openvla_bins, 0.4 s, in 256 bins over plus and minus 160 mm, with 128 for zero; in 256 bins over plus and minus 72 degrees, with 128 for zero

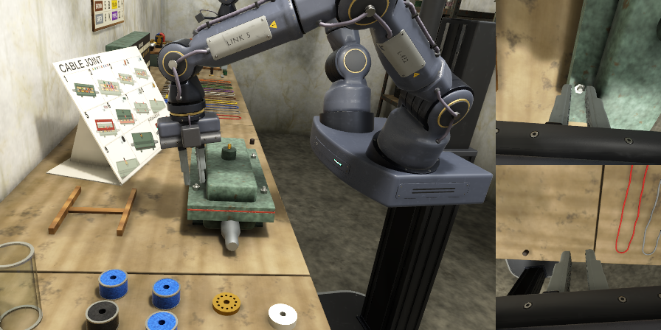R -81 -334 1339, -9 92 38, -23 -39 89, 18. L -105 23 782, 5 92 39, 97 -13 19, 17. Base. Camera 427, 9 -92 -38

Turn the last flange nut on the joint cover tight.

128 128 128 128 128 128 41 128 128 128 124 49 94 40 128 128 128
